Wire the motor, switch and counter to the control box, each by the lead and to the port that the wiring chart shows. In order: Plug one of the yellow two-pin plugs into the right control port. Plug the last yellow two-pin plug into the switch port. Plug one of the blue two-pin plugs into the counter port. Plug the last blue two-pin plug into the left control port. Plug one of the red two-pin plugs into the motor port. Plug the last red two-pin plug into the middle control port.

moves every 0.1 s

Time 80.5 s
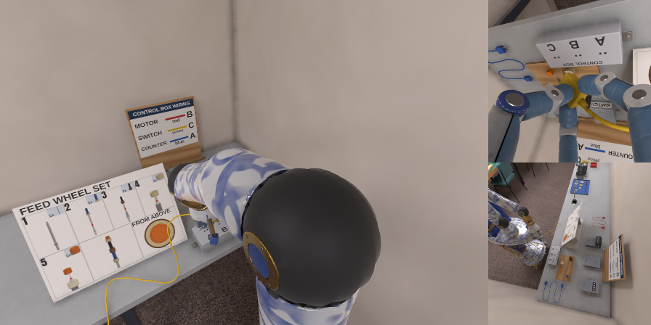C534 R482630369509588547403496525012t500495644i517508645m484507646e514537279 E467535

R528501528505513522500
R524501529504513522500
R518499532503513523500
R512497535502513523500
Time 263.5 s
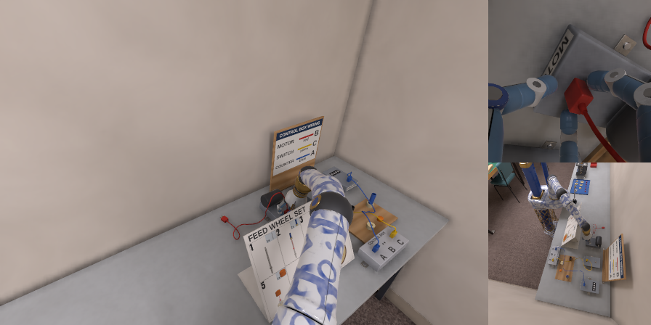C534 R550696433483597517446476581036t500478646i524513646m476513646e553604348 E467535

Rt500497501i497499500
hold
Ri499500500
Rt500499500m501500500
Rt500496500i503502500m498502500
R500497499t500494500i505503500m496503500
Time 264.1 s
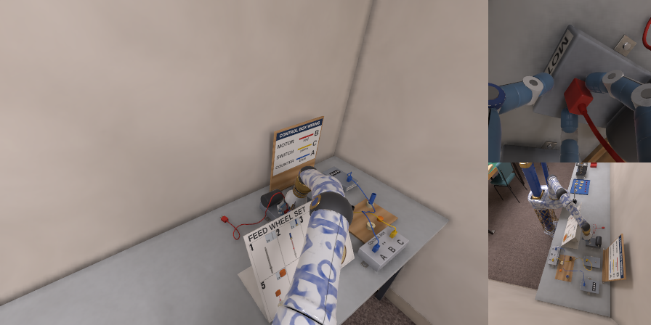C534 R550696433483597517446476581037t500474646i523513646m477513646e553604348 E467535

R500493499
R502486498
R502479497
R503469497
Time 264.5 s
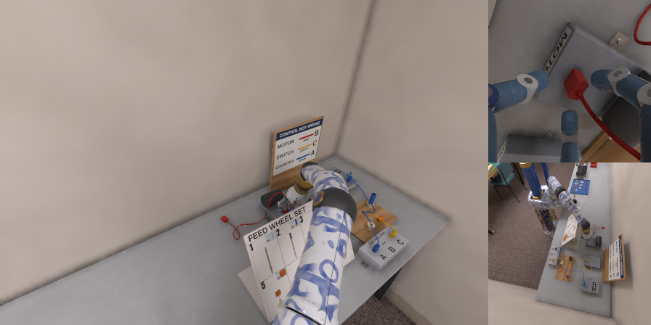C534 R551689432483597517446476581045t500470646i527515646m474515646e553600346 E467535

R503461497
R502454497
R501449498
R499449499499502501500
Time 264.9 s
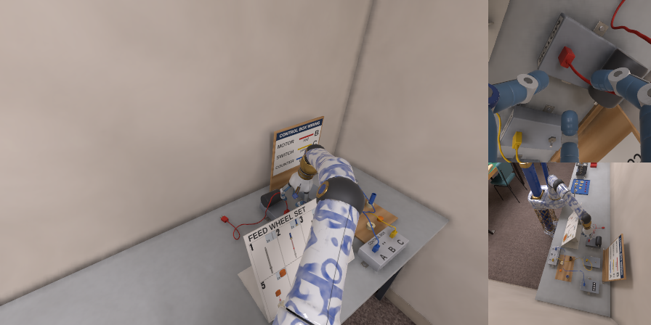C534 R552669431483597518446476581045t500470646i527515646m474515646e553589343 E467535

R497454500499504502500
R492467501499509503500
R487480501499514504500
R483493501498519506500
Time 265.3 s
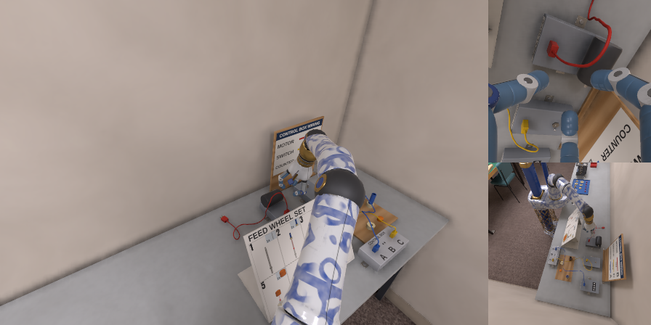C534 R548657431481596519461475589045t500470646i527515646m474515646e550582340 E467535

R480502501498522508500e498494498
R479507502497524508500e498496498
R478507501497525509500e495495499
R477507501497524509500
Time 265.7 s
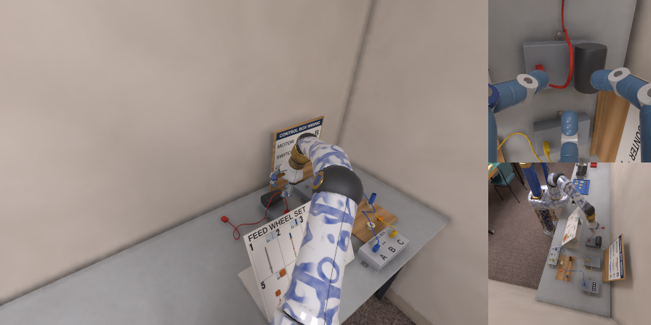C534 R538659432477595522498477597045t500470646i527515646m474515646e548579340 E467535

R479507501497524509500
R479508501496524509500
R479508501496524510500
R478507501496524510500
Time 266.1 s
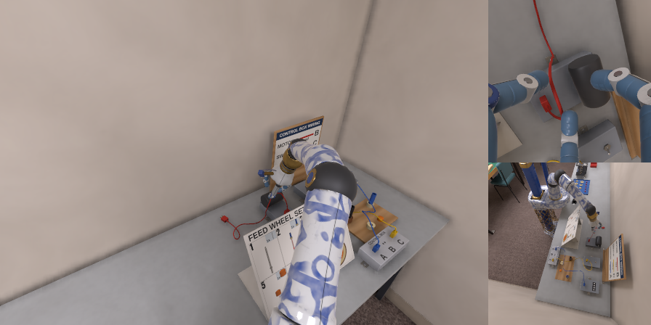C534 R529663433472593526536485592045t500470646i527515646m474515646e545578340 E467535

R478507501496523510500
R478507501495523510500
R479507501495523510500
R479507502495523510500
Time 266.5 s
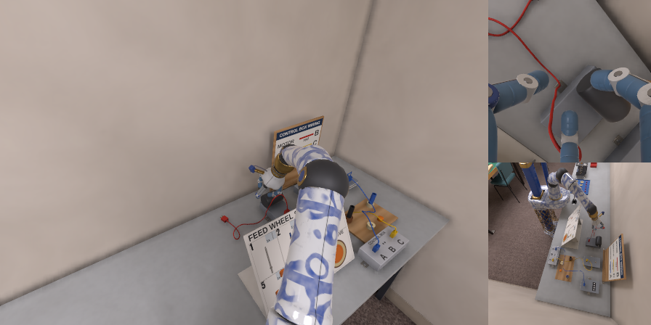C534 R520666433469590529566499575045t500470646i527515646m474515646e541576341 E467535

R478507502495523511500
R478507502494523511500
R478507501494522511500
R479507501494522511500
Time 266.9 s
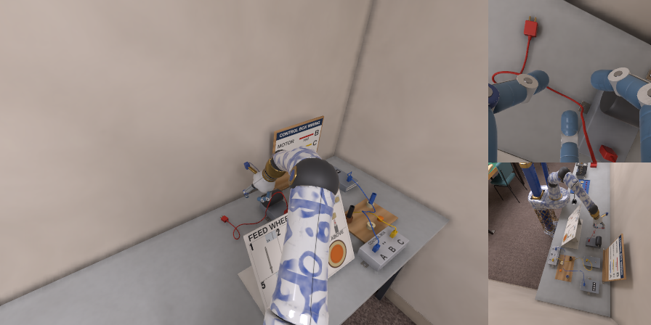C534 R510669434464588532586517547045t500470646i527515646m474515646e536576342 E467535

R478507501494522512500
R478507501494522512500
R478507501493522512500
R478507501493522512500
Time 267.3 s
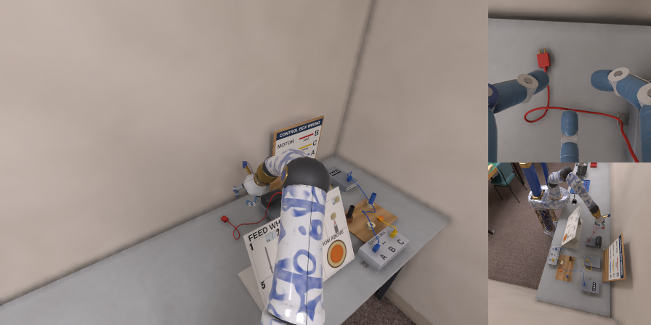C534 R500672435460585536592537514045t500470646i527515646m474515646e532576343 E467535

R478507501492522512500
R479507501492521513500
R478507502492521513500
R478508502492521513500
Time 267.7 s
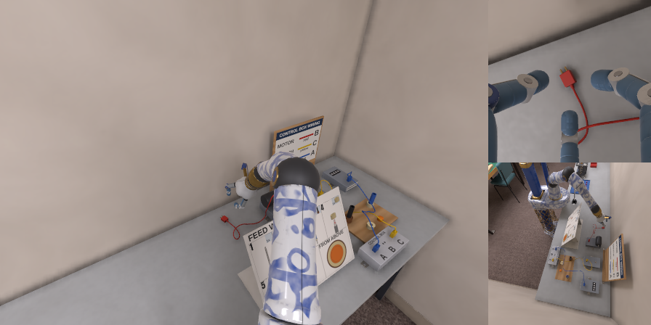C534 R491675435457582538582553480045t500470646i527515646m474515646e528578345 E467535

R478508501492520513500
R480509501492519513500
R482512501493517512500
R486518501495513509500
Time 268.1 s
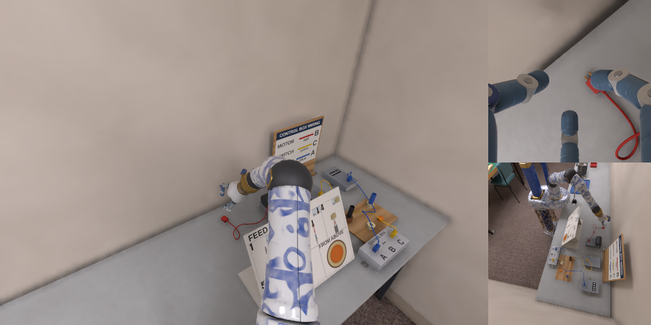C534 R483680436453578541563562454045t500470646i527515646m474515646e525580347 E467535

R491524500496508506500e505517508
R495529500498504503500e509521509
R499533500e508524510
R500532500
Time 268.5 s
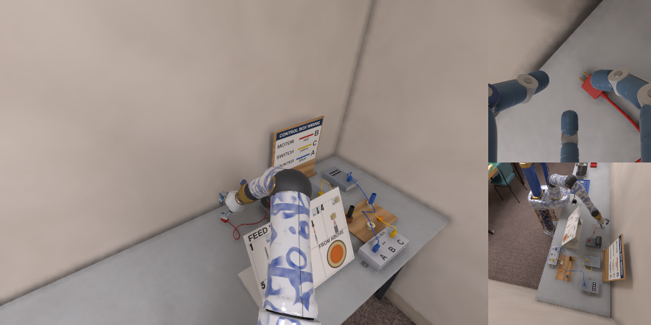C534 R481693436453578542558563448045t500470646i527515646m474515646e527589351 E467535

R500527500
R500519500
R500512499
R500505500
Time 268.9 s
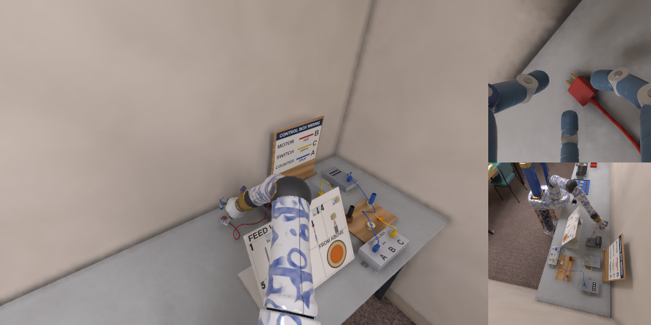C534 R481700436452577542558563449045t500470646i527515646m474515646e529596353 E467535

hold
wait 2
R499501499
R498503499
R497506498
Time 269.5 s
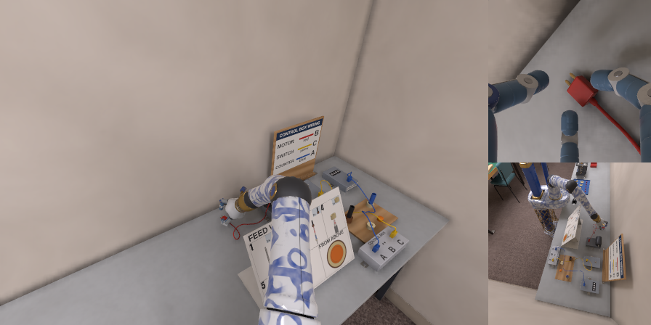C534 R480701436453577542558563449045t500470646i527515646m474515646e529597353 E467535

R496508498
R497510499
R499510500
R500510500
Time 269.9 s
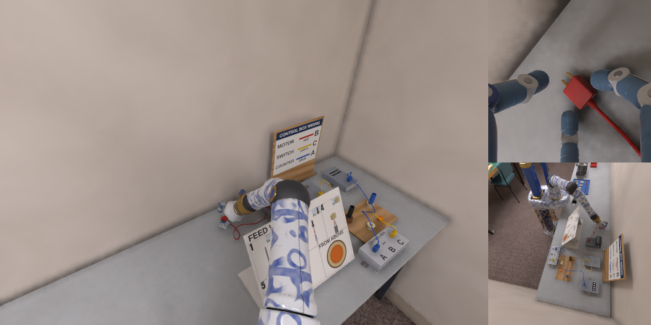C534 R479705435452577542558563449045t500470646i527515646m474515646e529600354 E467535

R501510499
R500509499i500501501
R499508500
Ri500505502m499505502
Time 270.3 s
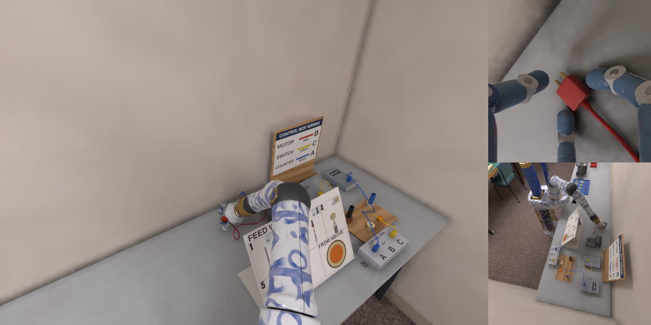C534 R479707436453577542558564449041t500470646i526510645m474510645e529602355 E467535

R498507501m499506502
Ri502507503m498507503
Ri502508503m498508503
Rt500502500i499506502m502507502
R498507500t500504501i496503502m504504502
Rt500504500i496502501m504503501
Rt500505500i496502501m504503501
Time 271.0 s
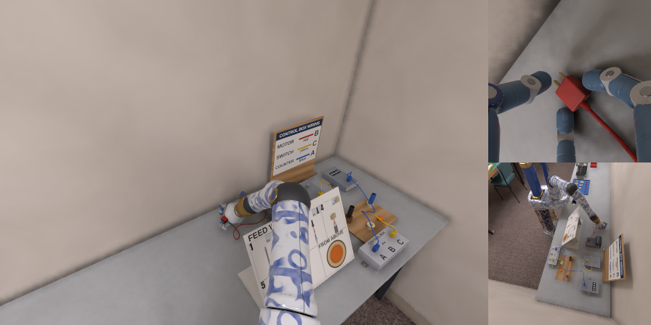C534 R479707436453577542558564449034t500473647i522508645m477508645e529602355 E467535

Rt500506500i496502502m504503502
Ri496503502m504503502
Rt500505500i496503502m504503502
Rt500506499i498504501m502505501
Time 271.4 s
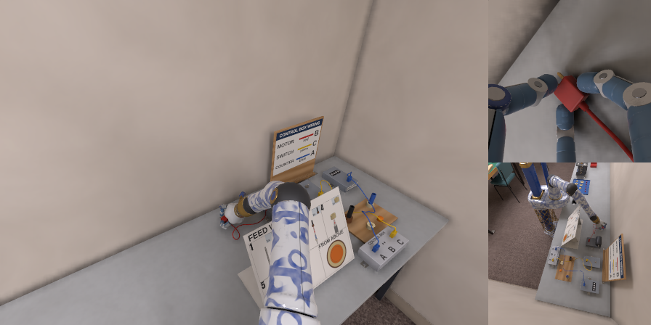C534 R479707436453577542558564449024t500479647i518506646m481506646e529602355 E467535

Rt500506500i500505501m500506501
Rt500505500
Rt500504500
Rt500505500
Rt500503498i495502499m505503499
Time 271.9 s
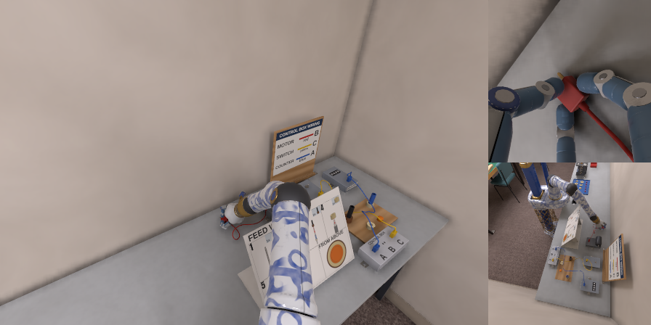C534 R479707436453577542558564449020t500486647i518506645m481506645e530602355 E467535

Rt500507496i490499497m510499497
Rt500509494i485496494m515497494
Rm514497495
Rt500508496
R499501500t500507497i487498495
R499499500m513498495
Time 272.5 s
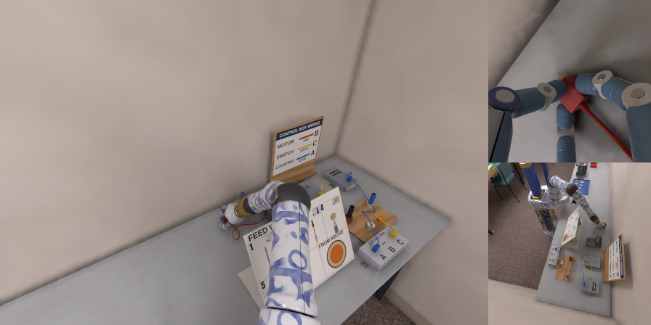C534 R479707436452577542558564449016t500488645i517505645m482505645e529602355 E467535

R499494500i486497494
R499489499
R500482499t500503499m514496494
R500479500t500501500i485496493
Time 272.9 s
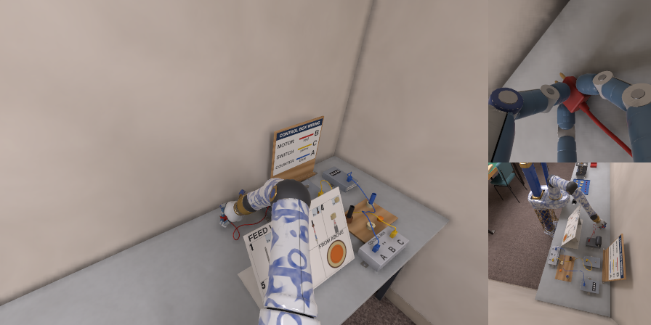C534 R479703435452577542558564449014t500492643i517506645m482506645e529598354 E467535

R500481500m515496494
R500486500m515497493
hold
R500498500i484497493
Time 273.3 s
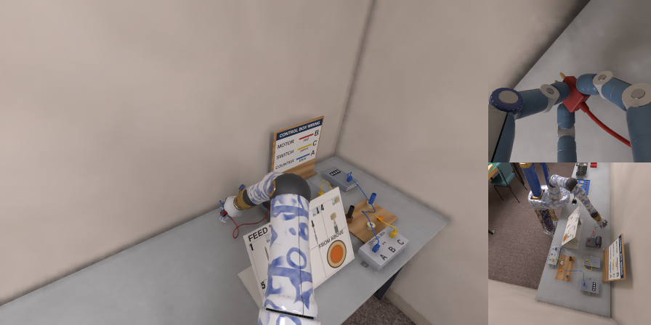C534 R479697435453577542558563449014t500491644i517506645m482506645e528594352 E467535

Ri485497493
hold
R500499500m515498493
R500497500502498499500t500501500i484498493
R501494499503496497500
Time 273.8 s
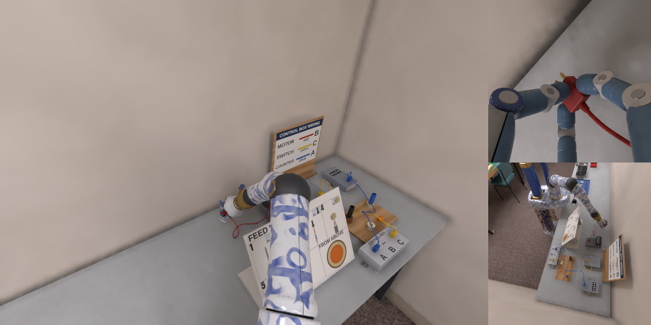C534 R479697435452577542559564450014t500491644i517506645m482506645e528593352 E467535

R502488499506492495500
R502482498509487493500t500499500m515498494
R502478497511483490500i485498493
R502474497513482489500m516499493
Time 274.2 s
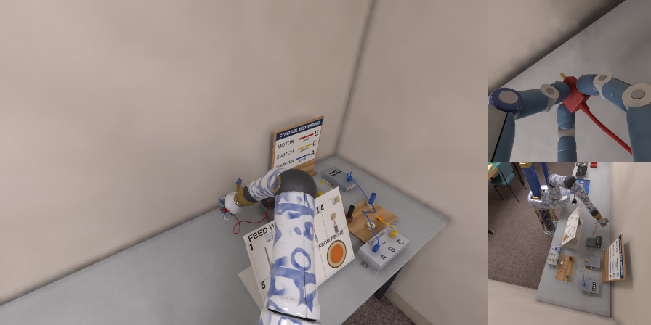C534 R480690434453577544573562470014t500491644i517507645m482506645e530588350 E467535

R503474497513481488500i484498493
R503474497513481488500
R502473497513481488500
R503473497513481487500
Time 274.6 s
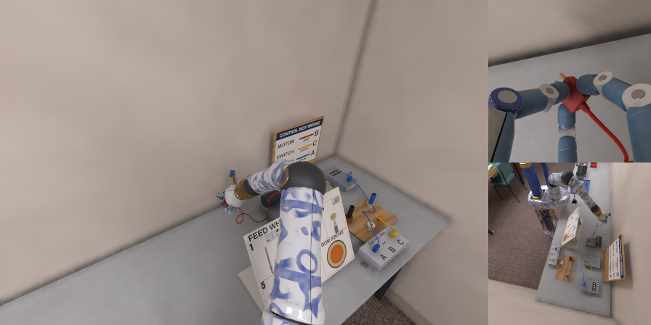C534 R481678433454576546587550504015t500491644i517507645m482507645e533580345 E467535

R503473497513481487500i484499493
R503473498513481487500
R502473497512480487500
R503473498512481487500
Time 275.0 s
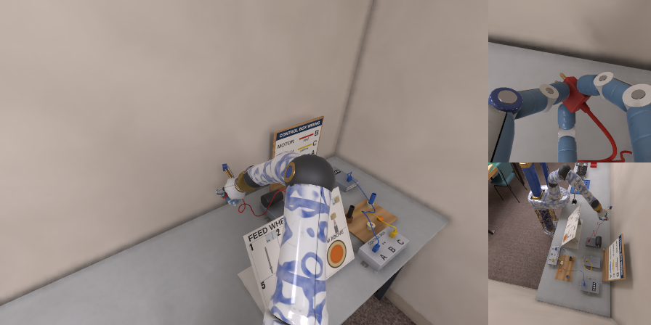C534 R482667432456576548588528537015t500491644i516507645m482507645e534572340 E467535

R504471500513481487500m517499493
R504470501513481487500
R505469502512481487500e507489489
R506468504512482487500i483498492e507491489
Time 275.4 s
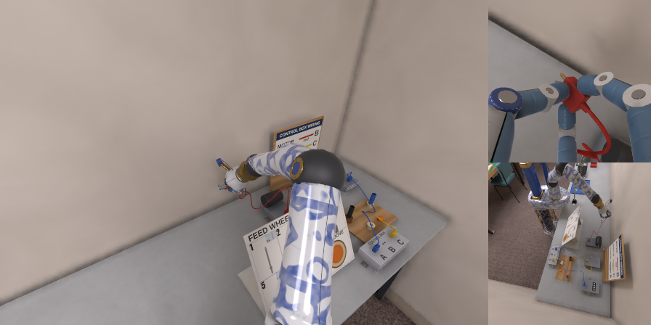C534 R484654433456575550577502564015t500491644i517507645m482507645e536567335 E467535

R507467505513481486500
R506467504513481486500
R506467505512482486500
R506468504512482486500
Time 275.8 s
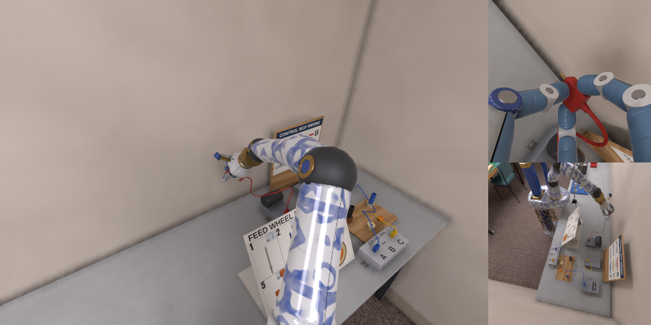C534 R487640435458574553554474580015t500491644i517507645m482507645e537563331 E467535

R506467505512481486500
R506467504512481486500
R506467504512482486500
R506467504512482485500m517498492
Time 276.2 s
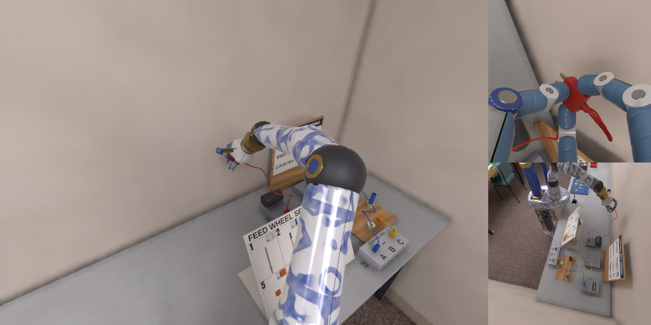C534 R489626436458573554523451584015t500491644i517507645m482507645e539560327 E467535

R506467505512482485500
R506468505512482485500
R506468504512482485500
R506468504512483485500
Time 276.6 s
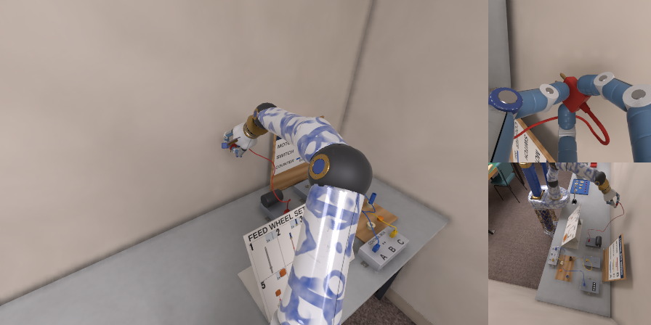C534 R492612439460572557488435575015t500491644i517507645m482507645e540559325 E467535

R505471504510484487500
R504476503509487489500
R503483503506491492500
R502489501504494494500
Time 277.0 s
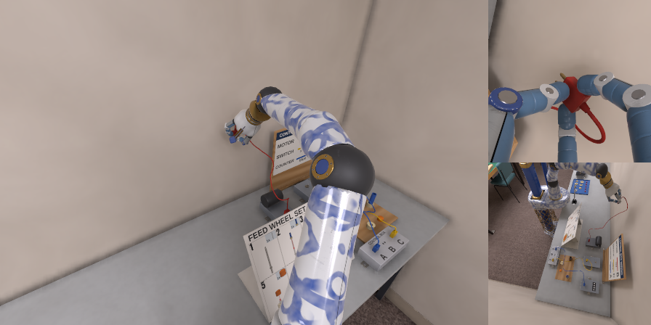C534 R494602440461571559465430562015t500491644i517507645m482507645e540559325 E467535

R501495501
hold
hold
hold
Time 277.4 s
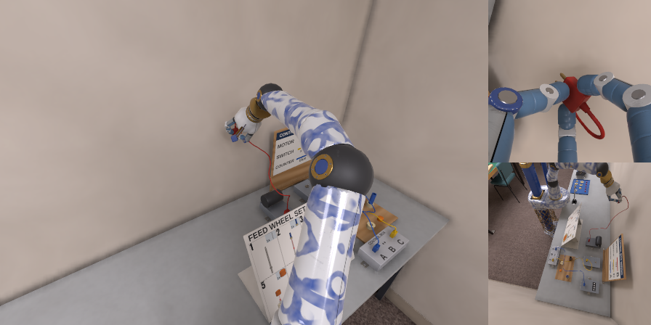C534 R495600440461571559460430559015t500491644i517507645m482507645e540559325 E467535

hold
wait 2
B498499500
B492495500
B484490500
